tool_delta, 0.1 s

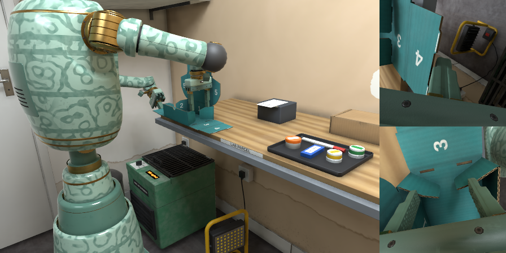R 26 305 1200, 1 100 -1, -82 0 -58, 72. L -160 396 1465, 42 64 -64, -36 77 53, 0. Base. Camera 396, -2 31 95, 100 5 0

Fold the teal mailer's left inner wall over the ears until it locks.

R501501507498500500501 L500470492503500500500 B500500500
